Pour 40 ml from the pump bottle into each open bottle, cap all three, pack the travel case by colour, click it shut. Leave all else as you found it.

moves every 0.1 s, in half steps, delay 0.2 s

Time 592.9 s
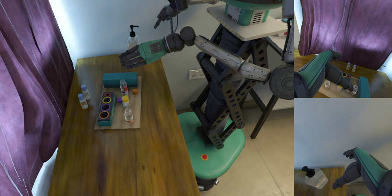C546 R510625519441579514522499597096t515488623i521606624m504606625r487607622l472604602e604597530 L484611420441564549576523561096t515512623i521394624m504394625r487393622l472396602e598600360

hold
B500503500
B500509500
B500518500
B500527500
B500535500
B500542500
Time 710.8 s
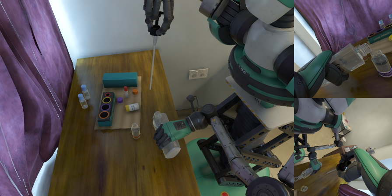C546 R506564379489595472570487430023t514525624i524563626m506563625r490543556l478542551e522557475 L504671360447585493580552529011t516477623i529446626m506457624r488452622l473437609e568627289

hold
hold
hold
hold
hold
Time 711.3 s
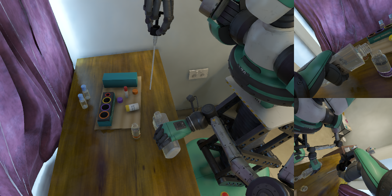C546 R506564379489595472570487430023t514525624i524563626m506563625r490543556l478542551e522557475 L504671360447585493580552529011t516477623i529446626m506457624r488452622l473437609e568627289

hold
hold
L498478499
L493460496500498500500
L474464482500492500500
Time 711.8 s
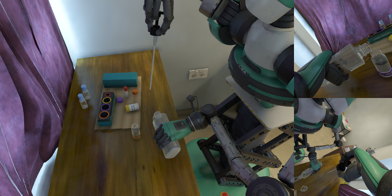C546 R506564379489595472570487430023t514525624i524563626m506563625r490543556l478542551e522557475 L504669360447585493580552529011t516477623i529446626m506457624r488452622l473437609e568627288

L451478468502486501500e488484497
L439488458502482501500e487484501
Rt504526492i498486494m500489496 L440494461502482501500e489490503
L451502468502486501500e490496506
L465510476500490500500
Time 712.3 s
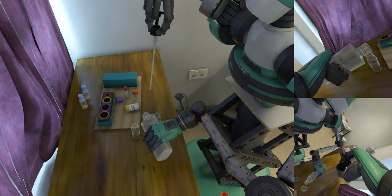C546 R506564379489595472570487430023t514525624i524563626m506563625r490543556l478542551e522557475 L493664353448585488576552538011t516477623i529446626m506457624r488452622l473437609e566624288

L481518486
L495522496
L502514501
L502504501
hold
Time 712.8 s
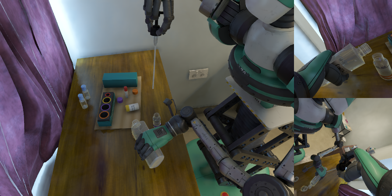C546 R506564379489595472570487430023t515525624i524563625m506563626r490543556l478542551e522557475 L486668348449585485574552543011t516477623i529446626m506457624r488452622l473437609e565625289

hold
hold
hold
hold
hold
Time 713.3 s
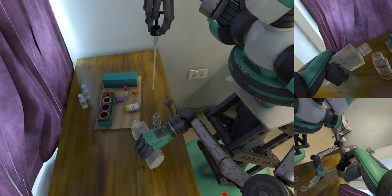C546 R506564379489595472570487430023t515525624i524563625m506563626r490543556l478542551e522557475 L487668348449585485574552543011t516477623i529446626m506457624r488452622l473437609e565625289

hold
hold
L498502499490500497500
L496502499483500493500
L498496499482500491500
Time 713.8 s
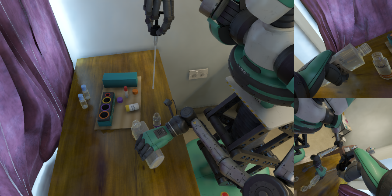C546 R506564379489595472570487430023t515525624i524563625m506563626r490543556l478542551e522557475 L486669348450585483574553541011t516477623i529446626m506457624r488452622l473437609e565625290

L500490500482500491500
L500486500484500491500
L502484501486500492500e483488510
L500484500487500494500e483486508
L499488502489500495500
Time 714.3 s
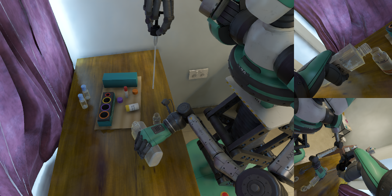C546 R506564379489595472570487430023t515525624i524563625m506563626r490543556l478542551e522557475 L486667347456585470578553534011t516477623i529446626m506457624r488452622l473437609e562624292

L499492502493500496500
L500494500
L500496500498500499500
hold
L502496501498500499500
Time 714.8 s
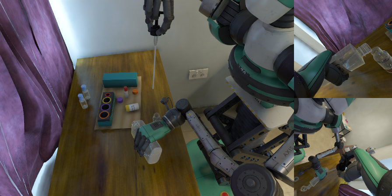C546 R506564379489595472570487430023t515525624i524563625m506563626r490543556l478542551e522557475 L486665347459584464580552530011t516477623i529446626m506457624r488452622l473437609e559622294

hold
hold
Ri498486496m499488495 L499496502498500499500
hold
L500496500499500498500
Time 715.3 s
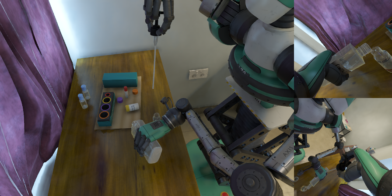C546 R506564379489595472570487430023t515525624i524563625m506563626r490543556l478542551e522557475 L486664347459583463580552529011t516477623i529446626m506457624r488452622l473437609e558622294

L502496501497500497500
hold
L500496500498500499500
L500496500498500499500
L500496500496500499500
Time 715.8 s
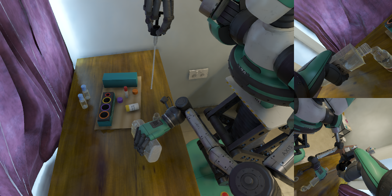C546 R506564379489595472570487430023t515526624i525563625m505563625r490543556l478542551e522557475 L486663347460583460581552528011t516477623i529446626m506457624r488452622l473437609e558621295

L500496500
L499494502497500497500
L499494502
L500494500496500499500
L500496500496500499500
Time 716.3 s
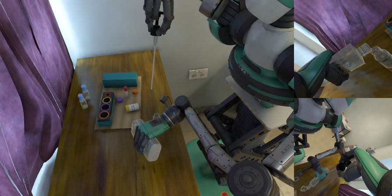C546 R506564379489595472570487430023t515526624i525563625m505563625r490543556l478542551e522557475 L486662348462582458582551526011t516477623i529446626m506457624r488452622l473437609e557621295

L500496500496500499500
hold
L502512499513500506500
L503528497530500512500
L503528497531500515500
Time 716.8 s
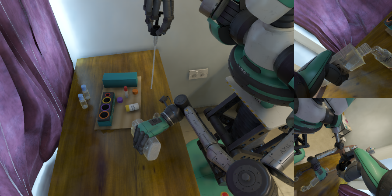C546 R506564379489595472570487430023t515526624i525563625m505563625r490543556l478542551e522557475 L486663348461582459581552527011t516477623i529446626m506457624r488452622l473437609e557621295

L502518499523500513500e518508486
L502512501516500509500
L500508500513500506500
L500504500508500502500
hold
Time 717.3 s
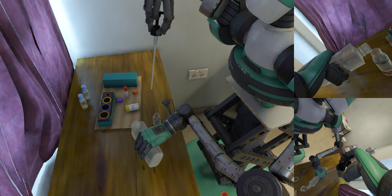C546 R506564379489595472570487430023t515526624i525563625m505563625r490543556l478542551e522557475 L486668348453585476576553538011t516477623i529446626m506457624r488452622l473437609e563624291

hold
hold
Ri496485494
hold
hold
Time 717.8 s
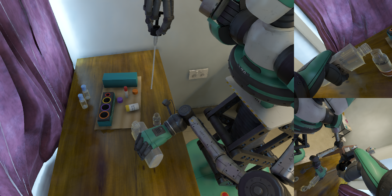C546 R506564379489595472570487430023t515526624i525563625m505563625r490543556l478542551e522557475 L486668348452585477576553538011t516477623i529446626m506457624r488452622l473437609e563624291

hold
hold
hold
hold
hold
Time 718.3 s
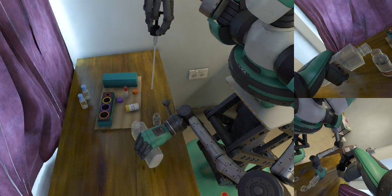C546 R506564379489595472570487430023t515525624i523563625m505563625r490543556l478542551e522557475 L486668348453585477576553538011t516477623i529446626m506457624r488452622l473437609e563624291

hold
hold
hold
hold
hold
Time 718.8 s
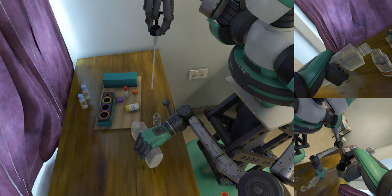C546 R506564379489595472570487430023t515525624i523563625m505563625r490543556l478542551e522557475 L486668348452585477576553538011t516477623i529446626m506457624r488452622l473437609e563624291

hold
hold
hold
Rt502526492i498486495
hold
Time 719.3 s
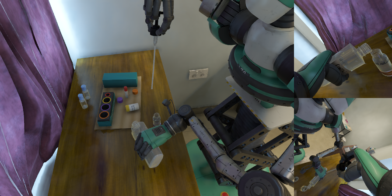C546 R506564379489595472570487430023t515525624i523563625m505563625r490543556l478542551e522557475 L486668348453585477576553538011t516477623i529446626m506457624r488452622l473437609e563624291

hold
hold
hold
hold
hold
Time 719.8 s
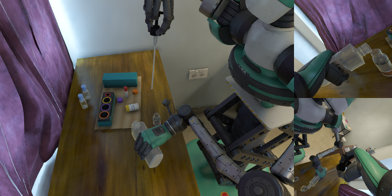C546 R506564379489595472570487430023t515525624i524563625m505563625r490543556l478542551e522557475 L486668348453585477576553538011t516477623i529446626m506457624r488452622l473437609e563624291

hold
hold
hold
hold
hold
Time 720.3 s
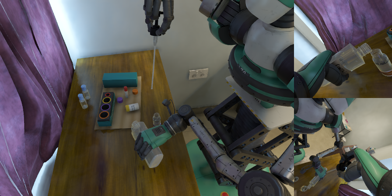C546 R506564379489595472570487430023t515525624i524563625m505563625r490543556l478542551e522557475 L486668348453585477576553538011t516477623i529446626m506457624r488452622l473437609e563624291

hold
hold
hold
hold
hold
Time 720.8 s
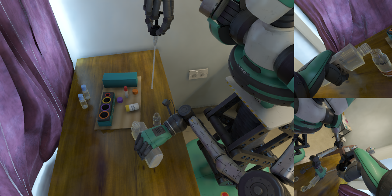C546 R506564379489595472570487430023t515525624i524563625m505563625r490543556l478542551e522557475 L486668348453585477576553538011t516477623i529446626m506457624r488452622l473437609e563624291

L500494500492500498500
L500486500487500494500
L500484500484500491500
L500486500484500491500
L499486502484500491500
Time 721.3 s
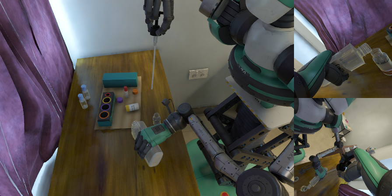C546 R506564379489595472570487430023t515525624i524563625m505563625r490543556l478542551e522557475 L486667348455585472578553535011t516477623i529446626m506457624r488452622l473437609e562624292

L501484502483500493500
L499484502485500494500
L499488502491500495500
L500502500506500502500e499498498
L502518499518500509500e514506487
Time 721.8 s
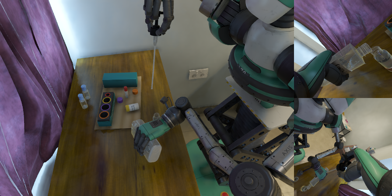C546 R506564379489595472570487430023t515525624i524563625m505563625r490543556l478542551e522557475 L486663348461583459581552527011t516477623i529446626m506457624r488452622l473437609e558622295

Rt502526491 L503522497522500510500e521512485
L502518499522500510500e520512487
L501512498518500509500e515510490
L500508500515500506500e512506493
hold
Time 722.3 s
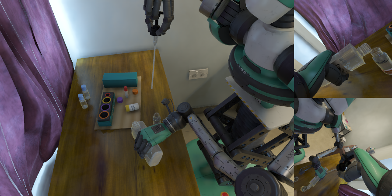C546 R506564379489595472570487430023t514525624i524563625m505563625r490543556l478542551e522557475 L486667348455585473577553535011t516477623i529446626m506457624r488452622l473437609e561623293

hold
L502500501
hold
hold
hold
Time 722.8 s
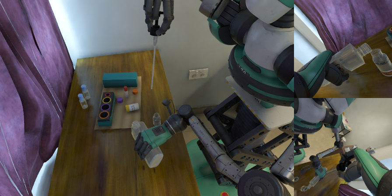C546 R506564379489595472570487430023t514525624i524563625m505563625r490543556l478542551e522557475 L486668348453585477576553538011t516477623i529446626m506457624r488452622l473437609e563624291

hold
hold
hold
hold
hold
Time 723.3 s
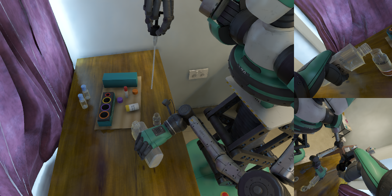C546 R506564379489595472570487430023t514525624i524563625m505563625r490543556l478542551e522557475 L486668348453585477576552538011t516477623i529446626m506457624r488452622l473437609e563624291

hold
hold
hold
hold
hold
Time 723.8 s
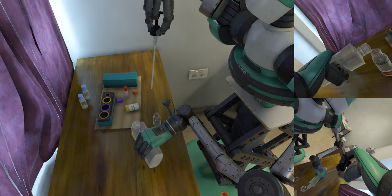C546 R506564379489595472570487430023t514525624i524563625m505563625r490543556l478542551e522557475 L486668348453585477576553538011t516477623i529446626m506457624r488452622l473437609e563624291

hold
hold
hold
hold
hold
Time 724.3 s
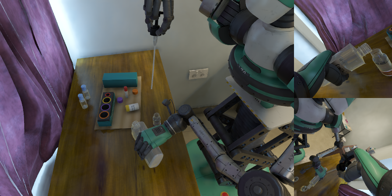C546 R506564379489595472570487430023t514525624i524563625m505563625r490543556l478542551e522557475 L486668348453585477576553538011t516477623i529446626m506457624r488452622l473437609e563624291

hold
hold
L500474500502500501500
L501452502506504500500
L503452505519516497500
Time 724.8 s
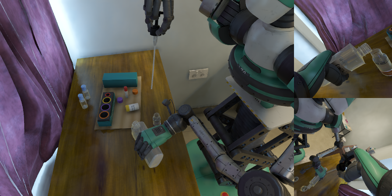C546 R506564379489595472570487430023t514525624i524563625m505563625r490543556l478542551e522557475 L486668348453585477576552538011t516477623i529446626m506457624r488452622l473437609e563624291

L505462505533528493500
L506470508540534490500e548464439
L507476510542536491500e551464444
L507480510542536491500e551466450
L505482512542534491500e549468458
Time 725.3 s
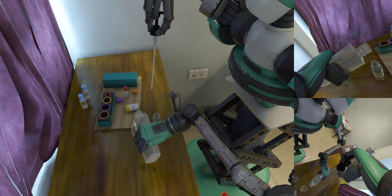C546 R506564379489595472570487430023t514525624i524563625m505563625r490543556l478542551e522557475 L487657351456589509586539532011t516477623i529446626m506457624r488452622l473437609e570618281

L505482512544534491500
L506482510544536491500
L506484510542536491500
L503482511542534491500
L502486509535528493500
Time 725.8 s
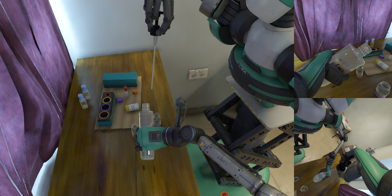C546 R507564379489595472570487430023t514525624i524563625m505563625r490543556l478542551e522557475 L490652357477578558597521511011t516477623i529446626m506457624r488452622l473437609e583608269

L500488508526520495500
L499492510522518496500
L500492508520516495500
L497488503524518496500e436386530
L497488503529524493500e437414541
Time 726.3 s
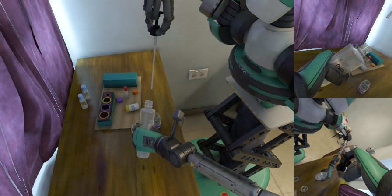C546 R506564379489595472570487430023t514525624i524563625m505563625r490543556l478542551e522557475 L491649360494562578599515495011t516477623i529446626m506457624r488452622l473437609e579597269

L502488509534530491500e445462541
L504484516538534492500e455506533
L508478517533530493500e469524522
L510470515518516495500e495514503
L509470511507506498500e508504492
